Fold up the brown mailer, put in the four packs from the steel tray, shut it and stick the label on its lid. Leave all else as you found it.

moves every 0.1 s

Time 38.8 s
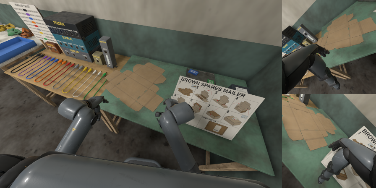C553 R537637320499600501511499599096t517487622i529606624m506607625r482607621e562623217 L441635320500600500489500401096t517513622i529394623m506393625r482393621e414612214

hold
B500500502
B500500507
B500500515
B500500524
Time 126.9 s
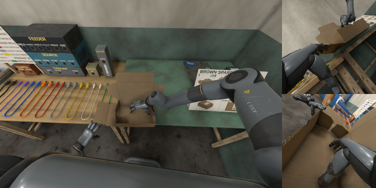C553 R497667335501600501402500520096t516485619i530611620m506615618r481614617e578560303 L428677306543562566466579448096t516523615i531381613m506375611r480377610e424611204

L501480506496514503500i500506503r500503502e472489500
L502480507496514504500t500489505i500504502m500504503r500503502e474489503
L502481507495514504500i501501501m500503502r500503502e475489505
L503483508495513504500t500494503i501502501m500503502e475490507
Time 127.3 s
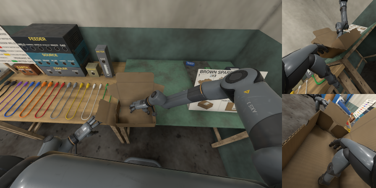C553 R497667335501600501402500520096t516485619i530611620m506615618r481614617e578560303 L429669307552568551451573452096t516508623i530390618m506381615r481380613e413606205

L504484509496512504500t500487502i499511506m500513508r501506504e477491509
L505483510497512504500t501484501i499511506r501511507e478491511
L506484510497513505500t501485501i499511506m500512507r501513507
L508485511496513505500t501486501i499511504m500510504r501510504
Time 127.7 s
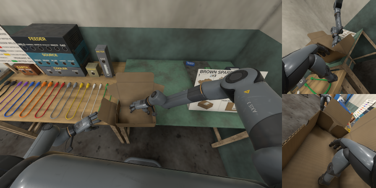C553 R497667335501600501402500520096t516485619i530611620m506615618r481614617e578560303 L432661310555574537438567459078t517492625i528401624m506394623r482391620e403602210

L509486511496512505500t500492502i500508503m500507503r501509501
L511487511497512506500t500493501i500506502m500505501
L512487511497511506500t500491499i500509500m500508500r501506500
L512487512498511505500m500507499r500505500
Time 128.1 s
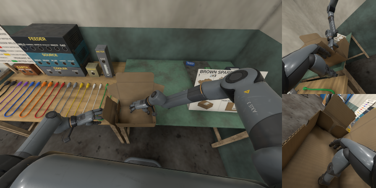C553 R497667335501600501402500520096t516485619i530611620m506615618r481614617e578560303 L436655313554581524426559469057t518481626i527411627m506405625r483400621e395599217

L513488512498511505500r501507500
L515489512498511505500t500492497i500508498m500507499
L517491512498512505500t499513498i500500498m500508500r501512500
L518492511499512504500t499520499i501494499m500502500r500505500
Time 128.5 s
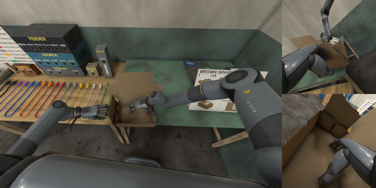C553 R497667335501600501402500520096t516485619i530611620m506615618r481614617e578560303 L443650317551585512417553481041t517476624i526421625m506415624r483409621e390597227

L520494509499512502500t499510500i500501500m500508500r501512500
L522497508499511501500t500506500i500499500m500501500r500503500e498501524
L521500506500508500500t500498500i500501500m500503500e500502520
L518503504500505499500t500498500i500500499r500502500
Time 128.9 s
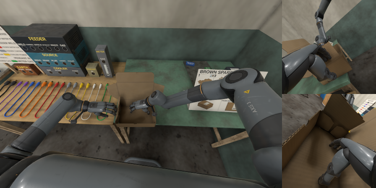C553 R497667335501600501402500520096t516485619i530611620m506615618r481614617e578560303 L452648319551586504414551495052t517489624i526423625m506420624r484417621e389598237

L517506503t500498500i500501500m500503500
L515508503499501498500t500496499r500505500
L514509503500501496500t500496500i500499501m500503501r500505500
L512509503500501496500t500495500i500499501m500503501r500505500
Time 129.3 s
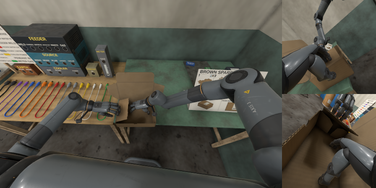C553 R497667335500600501402500520096t516485619i530611620m506615618r481614617e578560303 L458649320554584502416554497043t517485623i526428624m506424625r485421621e391601240

L510509503500501497500t500495500i500499501m500503500r500505500
L506507503t500499500
L502505502499500499500t500494499i500504500m500501500
Lt500494499m500502500r501507500
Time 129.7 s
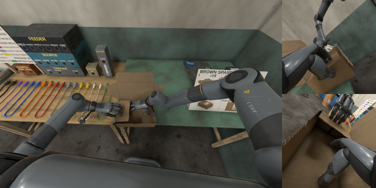C553 R497667335500600501402500520096t516485619i530611620m506615618r481614617e578560303 L461651320557582502418557498037t517481624i526428625m506427624r485426621e393603241

hold
Lt500501501i500498500m500499501r500499500
R504511498t501512504i500493503m500499502r500496502 Lt500503501i500497500
R509496496498498499500t501521505i499488504m500496502 Lm500498501
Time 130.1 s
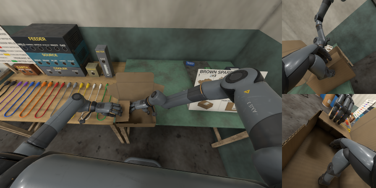C553 R497667334501600501402501520096t516486620i530611620m506615618r481613618e578560303 L461651320557582501418557498035t517479624i526428625m506428624r485428621e393603241

R514476493499495501500t501525504i499485504m500494502 Li500499500
R514454494500495501500t501520503i499489503m500494502
R514443493500497500500t501516502i500490503m500493503r500495502 L500502500500500502500t500497500i500503500r500503500
R522448492499496500500t500475496i500500501m500505501r500499501 L500508501500500509500t500494499m500502500r501506500
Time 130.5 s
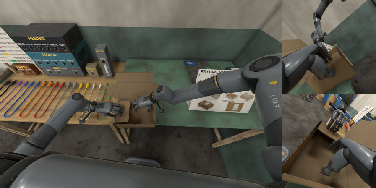C553 R503650331499600501401499514073t517512625i528595625m506608621r482609620e586545299 L461651319556583501417556498037t517479624i526427625m506426625r485427621e393602240

R532462492499495501500t500477498i499492500m500501503r501494501 L501516502500500518500t500492498i500504499m500502499
R540491493499494502500t500485498i499493499m500495503r501490501 L504519502500500524500i500503499r500503500
R541518493499493502500t500502500i499492499m500488502r501488501 L506519501500499526500t500496499i500504499m500502499r500501500
R528540494499493501500t500508501i499491500m500488501r501488500 L506519501500499528500r500501500
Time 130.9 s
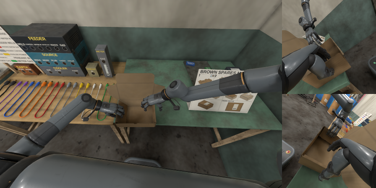C553 R518645328497600500400497505085t517494623i527587625m506604624r483598621e599541292 L461657320528596500404528499028t517473622i526429624m506428624r485431621e389598246

R510550496500494501500t500512500i499489500m500488500r501489500 L505517500500500528500t501497500
R500544498500496500500t500512500i499489500m500488500r501489500 L504514500500500527500t501495500m500501500
R499531499500498499500t500503500i500495500m500495500r500495500 L503511500500499524500t501494499r500501500
R500515499t499504500i499494500m500495500r500495500 L500506500t501493499i500503500m500502500r500502500
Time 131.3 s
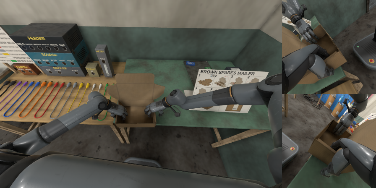C553 R521663326496600499400496499060t517506624i526575625m506590624r484585621e598556292 L462663320489599500401489498026t517472623i526430624m506429624r485431621e390597254

Rt499504500i499494500m500495500r500495500 L496504499501500501500t500492499i500505500m500502500
R500500500t500504500i499493500 L494504499500500495500t500491498m500503500
R499500500500500500500t500504500i499493500m500495500r500495500 L492505500500500494500t501490498i499507499m500504500r500503499
Rt500504500i499493500m500495500r500495500 L493505500500500494500t501489497i499508498m500505499
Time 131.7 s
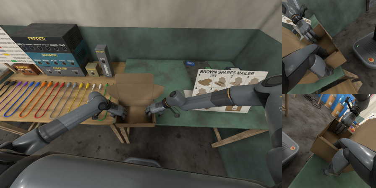C553 R521664326496600500400496499051t517509624i525567625m506585624r484580621e598557292 L461663320492600501400492498024t517471623i526430625m506429624r485431621e389596254

Rt500504500i499493500m500495500r500495500 L494505500500500494500t501488497i499509498
Rt500504500i499493500m500495500r500495500 L496505500500500494500t501488497i499509498m500505499
Rt500505500i500498499m500495500r500495500 L496505500500499494500t501487497i499510498r500503499
Rt500505500m500495500r500495500
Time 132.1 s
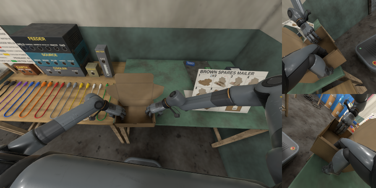C553 R521664326496600500400496499039t517514624i525562626m506579625r485574621e598557292 L460664320501600501400501498022t517469622i526431624m506430625r485431621e388596251

Rt500506500m500495500r500495500 L498504500500500498500t501486496i499511497m500506498r500504499
Rt500506500m500495500r500495500
Rt500506500i500499500m500495500r500494500 Lt502484495i499513497m500507498
Rt500506500m500495500r500494500 L498504500t502483495i499513497m500507498
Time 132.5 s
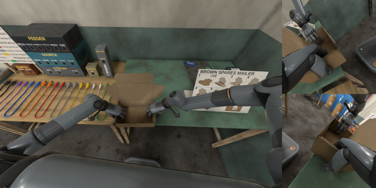C553 R521664326496600500400496499030t517521624i525563625m506572625r486567621e598557292 L460664320503600501400503498021t517468622i526431624m506431624r486432621e388596251

Rt500506500i500499500m500495500r501494500 Lt502482494i499514497m500508498r500504499
Rt500506500m500495500r501494500
Rt500506500m500495500r500497500 Lt502480493i499515496m500508497r500505499
Rt500506500m500495500r500500499
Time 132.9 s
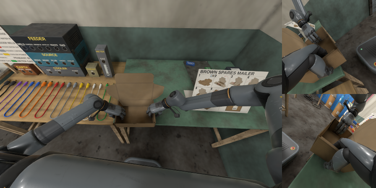C553 R521664326496600500400496499020t517528624i525563625m506566625r486562622e598557292 L460664320503600501400503498020t517468622i525432625m506431625r486432621e388596251

Rt500506500m500495500 Lt503478492i499515495m500508497
R501500500t500506500m500495500
R501500499t500506500m500495500
Rt500506500m500500499 Lr500504499
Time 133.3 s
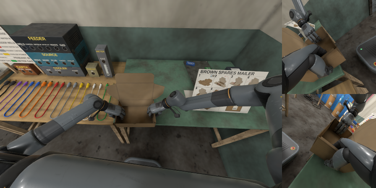C553 R521664326496600500400496499010t517535624i525562625m506561625r486563621e598557292 L460664320503600501400503498014t517465621i525435623m506434623r486434620e388595251

Rt500506500 Lt503481493i499513496m500507498
R500500500t500505498i500497499m500497499
Rt502514494i499491497m500492498r500499500 L500503500
Rt503523489i499485495m500489497r500497499
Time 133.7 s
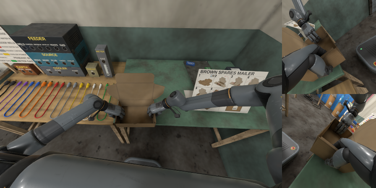C553 R521664326497600500400497499005t517539624i525561624m506560625r486562621e598557292 L460664320503600501400503498010t517463621i525438623m506437623r486436620e388595251

Rt504527487i499485494m500490496 Lt503481493i499512497m500505498r500503500
Ri499486495r500497499
Rr500498500 Lt503481493
Lr500503499
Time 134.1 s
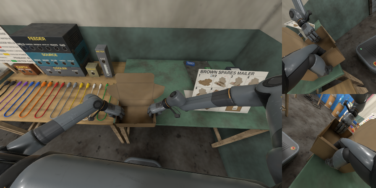C553 R521664326497600500400497499003t516539623i525559624m506559624r486561620e598557292 L459664320502600501400502498006t517462621i525440623m506438622r486438620e388595251

Lt503481493i499511497m500505499r500503499
hold
Rr500497499 Li499511496m500505499
Lt503481492
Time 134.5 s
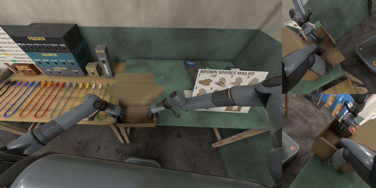C553 R521664326497600500400497499003t516539623i525559624m506559624r486560620e598557292 L459664320502600501400502498004t517461621i525441624m506440623r486439620e388595251

R498489500 L501492499499500500500
R496471499 L499474498
R492459499 L495459498
R488455496 L490455495
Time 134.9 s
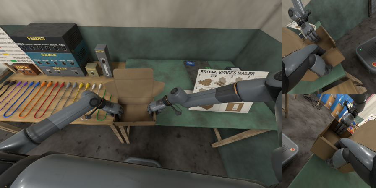C553 R520654325497600500400497499003t516539623i525559624m506559624r486560620e599548291 L458654319502600500400502498004t516461621i525441624m506440623r486440620e385591250

R485454495 L487455494
R483454495 L485455494500500499500t504479492i499512496m500506498
R483455495 L485455495
R484456495 L486456495
